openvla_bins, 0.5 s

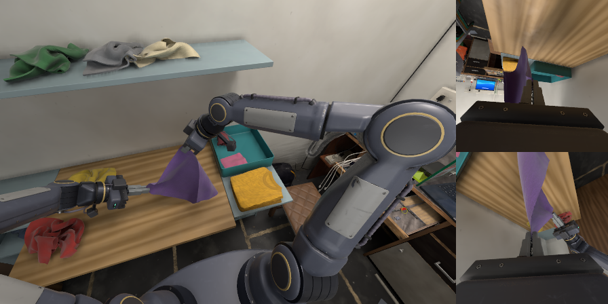R -141 -12 552, -62 41 67, -25 71 -66, 2. L -312 142 629, 67 9 74, -54 -63 56, 2. Base. Camera 1572, 0 -68 -73

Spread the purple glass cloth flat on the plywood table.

144 151 137 125 98 100 0 115 125 101 98 108 176 1 128 128 128
